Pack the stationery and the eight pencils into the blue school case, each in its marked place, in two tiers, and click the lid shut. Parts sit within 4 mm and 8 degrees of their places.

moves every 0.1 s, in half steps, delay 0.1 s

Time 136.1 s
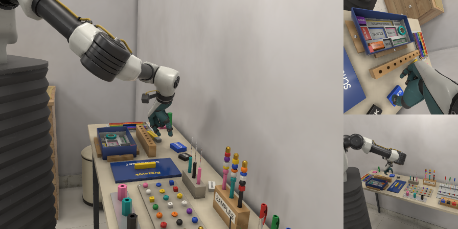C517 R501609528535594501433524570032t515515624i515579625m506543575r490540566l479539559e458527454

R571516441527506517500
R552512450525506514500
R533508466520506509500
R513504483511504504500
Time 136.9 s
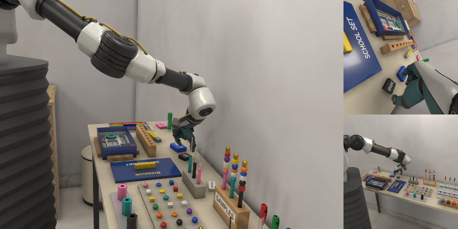C517 R516613517524595520434500575032t515515624i515579625m506543575r490540566l479539559e460528459

hold
R498500500
R498516500
R498532500500500502500
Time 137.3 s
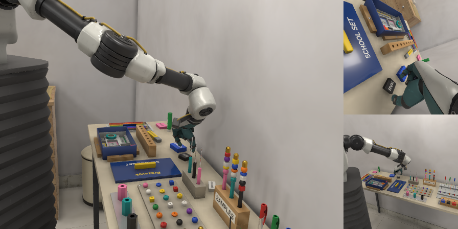C517 R516614517524595520434501575032t515515624i515579625m506543575r490540566l479539559e460529460

R498538500
R496534503
R496518501
R496504501
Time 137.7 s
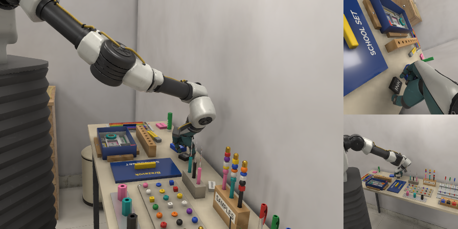C517 R516622517523595520434500575032t515515624i515579625m506543575r490540566l479539559e458536466

hold
hold
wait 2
R496494499
hold
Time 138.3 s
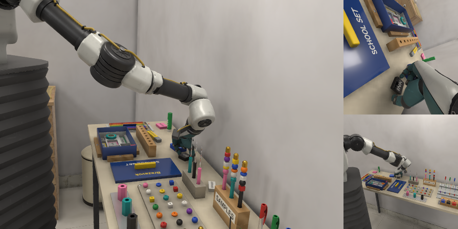C517 R516622516523595520434500575032t515515624i515579625m506543575r490540566l479539559e458536466

hold
hold
Rt500507500i500493500
Rt500512500i500488500
Rt500512500i500488500
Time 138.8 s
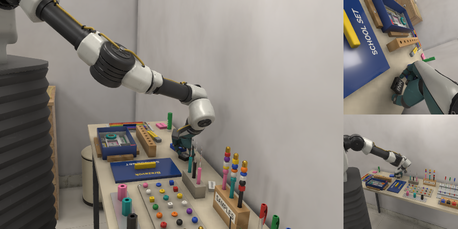C517 R516622516523595520434500575023t515520624i515573625m506543575r490540566l479539559e458536466

Rt500502500i500498500m500500499r500500499
Rt501505499i501495499m500500498r500500498l500500499
R496496501t501509497i501490497m500500497r500500497l500500497
R496492501t501510498m500500497r500500497l501500497
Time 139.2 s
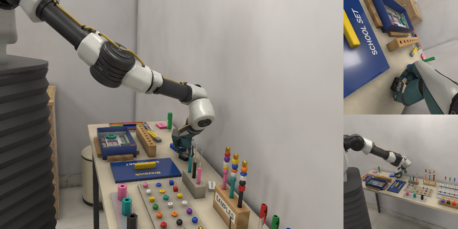C517 R516622516523595520434500575019t515523624i516570625m506543573r490540565l479539558e458536466

R496472501t501512498i501488498m500500497r500500497
R493454505498500498500i501489498m500500497r500500497l501501498
R471448521494502499500m500500497r500500497l500500498
R446452540490506500500m500500497r500500497l500500498
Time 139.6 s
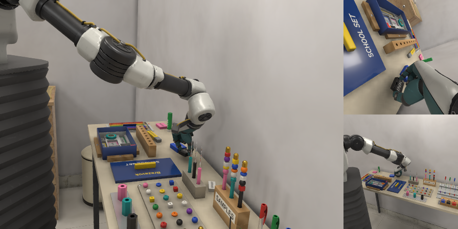C517 R515616517523595519434501575018t515524624i515570625m506543569r490540562l479540555e459532462

R424456554486508502500t500511497m500500497r500500497l500500498
R410460563484510501500
R398464565484512499500m500500497r500501498l500501498
R385466561485510495500
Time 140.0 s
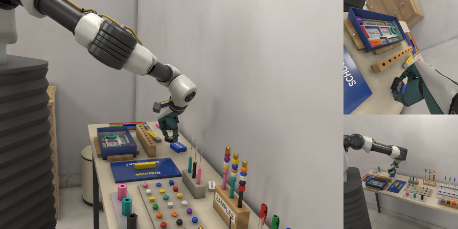C517 R499608527524597508439509579018t515524624i515570625m506544566r490540559l479540553e461522453

R377470550488510492500
R373476539492510487500m500501498r500501499l500501499
R379484526497512484500
R400498510505522485500
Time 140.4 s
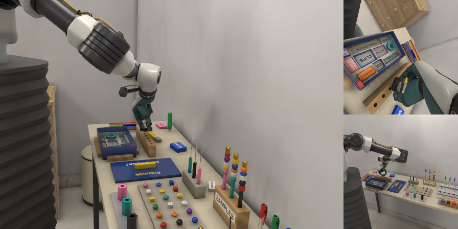C517 R472603536532595498447520582019t515524624i515570625m506544563r490541557l478541551e452528445

R416512495512530486500m500501500r499501499
R439520486514532487500
R461520485515528491500
R482514489509518494500
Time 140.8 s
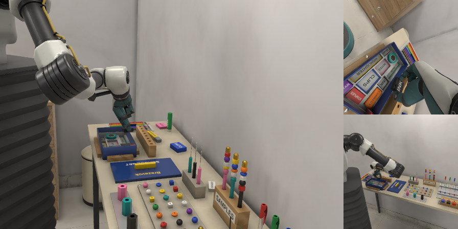C517 R459606534539592499467515593019t515524624i515570625m506545563r490542556l478542551e429544438

hold
hold
R501500504
hold
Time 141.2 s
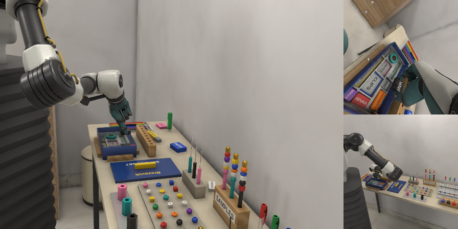C517 R458607533540591499470514594019t515524624i515570625m506545563r490542556l478542551e426545437

hold
hold
hold
R501500504
R501500506
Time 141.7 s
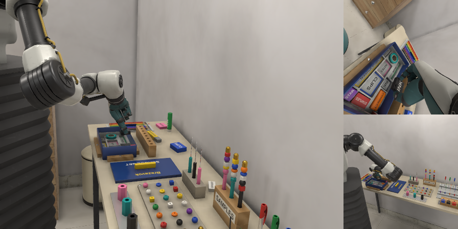C517 R458607533540591499470514594019t515524624i515570625m506545563r490542556l478542551e426546437

R501500506
hold
hold
R498502502
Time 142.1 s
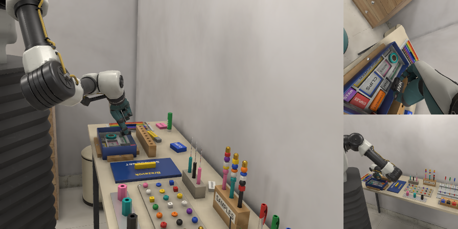C517 R459608534540591499469514594019t515524624i515570625m506545563r490542556l478542551e426546438

R498518500
R500534500502500500500
R502542500
R502540502
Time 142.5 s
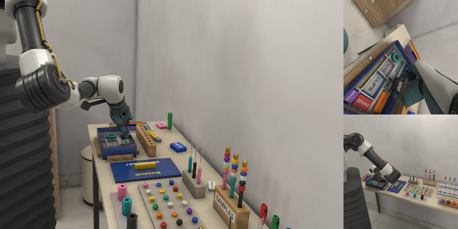C517 R459614533540591500470514594019t515524624i515570625m506545563r490542556l478542551e421550439

R499530504
R495516505
R495504505
hold
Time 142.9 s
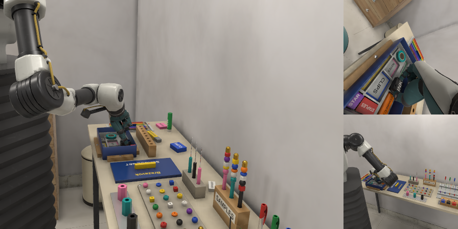C517 R459618534541591500469514594019t515524624i515570625m506545563r490542556l478542551e417553441

hold
hold
Rt500505499i501494499
Rt500499500i500499500
Rt500498500i500502500
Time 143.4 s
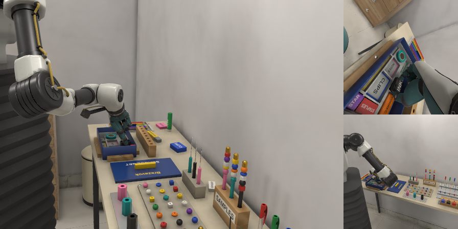C517 R459618534541591500470514594020t515523624i515570625m506545563r490542556l478542551e417553442

Rt500496500i500504500
Ri500504500
Rt500498500m500500501r500500501l500500501
Rm500499505r500500503
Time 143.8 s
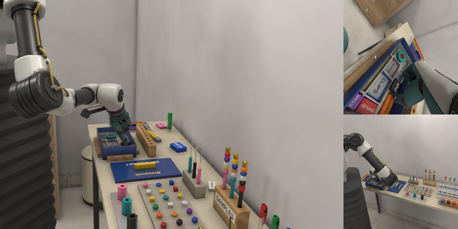C517 R459618534541591500470514594026t514519624i515574625m506545563r490542556l478542551e417553442

Rm500498507r500499503l501498505
R498492502m500498508r500498507l500499503
R498480500m500500506r500499505l501497504
R498462500m500500504r500499504l501498503
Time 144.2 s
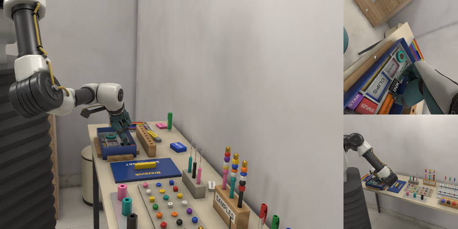C517 R459617534541591500469514594025t514519624i515575625m506543571r490540562l478540555e417553441

R498444500r500500502l501499503
R498442502r500500502
R498452502
R498468502l500500501
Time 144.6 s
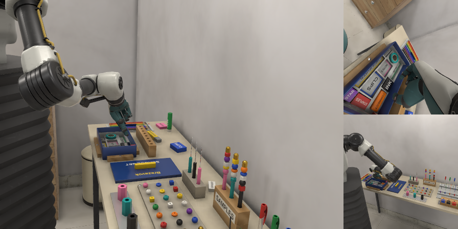C517 R458606533541591500469514594025t514519624i515575625m506543574r490540565l479539558e427544437

hold
hold
R499498504
R499498504
R499498506i500499500
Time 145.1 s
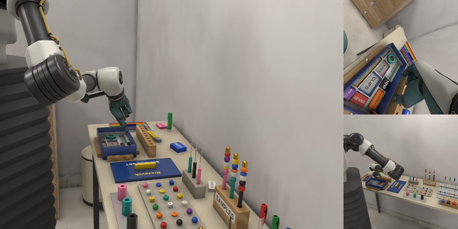C517 R458605533541591500470514594025t514519624i515575625m506543574r490540566l478538559e429542436

R509498519501500496500t501505500i501495499l500501500
R523498539505498491500t500502500i500498500
R542498564510496486500t501504500i501496500
R553498584515494481500t500499500i500501500l501500501
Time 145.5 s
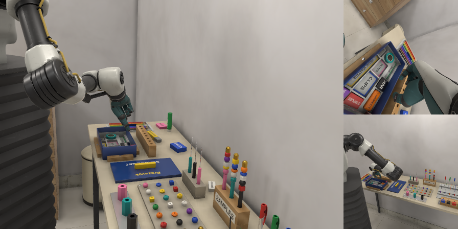C517 R462604538544590502469513594021t515522624i515572625m506543574r490540566l478539559e426550442

R566498600516494477500
R570498607518494475500t500499500i499501500
R572496611517494473500
R572498609517496473500
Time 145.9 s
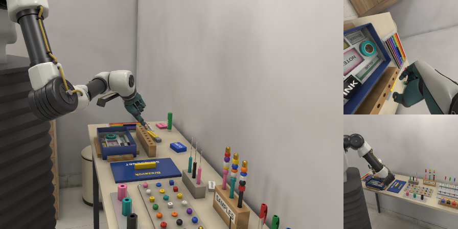C517 R474604556555582513467507594022t515521624i515572625m506543574r490540566l479539560e422561457

R569498602518496475500
R561498591516496477500
R547496571513496481500
R533496547510498488500
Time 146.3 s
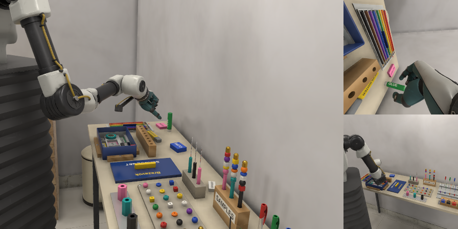C517 R488604577568570524465502594022t515521624i515573625m506543574r490540566l479539560e421567479

R516498522
hold
R498496498500500498500
hold
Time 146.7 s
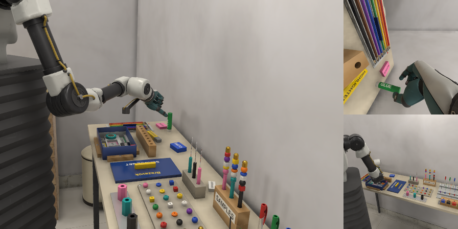C517 R493604584571565527464500593022t515521624i515573625m506543574r490540566l479539560e421568485

hold
hold
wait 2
R498496498
hold
